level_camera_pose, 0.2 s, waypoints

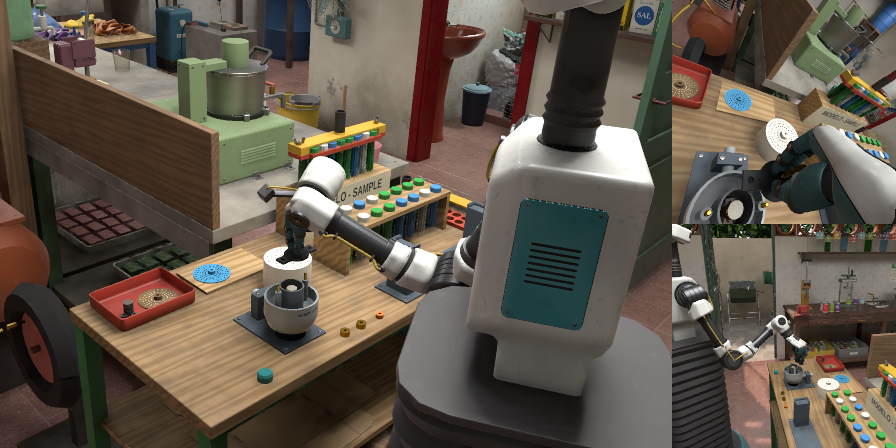R -41 693 1321, 0 100 2, -29 -2 96, 5, tips 15 38 124, 24 56 126, 6 58 125, -10 42 56, -22 42 51. Base. Camera 881, 3 43 90, 100 -6 0
R490673580500600502471498596005t500500500i500500500m500500500r500500500l500500500 B500500500

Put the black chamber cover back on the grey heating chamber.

R488675571500600502471498596000t502516494i498491497m500494497r500501499
